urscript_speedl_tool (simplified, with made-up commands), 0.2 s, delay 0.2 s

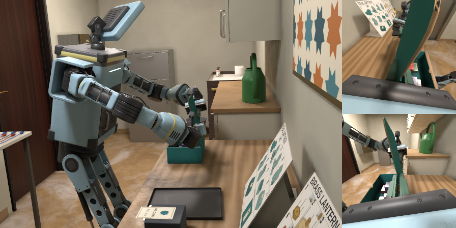R 88 430 1683, 13 1 99, 97 -22 -12, 6. L 108 426 1846, -4 42 -91, -97 20 13, 12. Base. Camera 612, -1 21 98, 100 6 0

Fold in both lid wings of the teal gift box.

right: speedl(in_tool([-0.001, -0.035, -0.089, 0.00, -0.03, -0.12]), a=5)
right: rq_move(162)
left: speedl(in_tool([-0.043, 0.037, -0.079, 0.02, -0.02, 0.09]), a=5)
left: rq_move(134)
set_base([0.000, 0.000, 0.00])
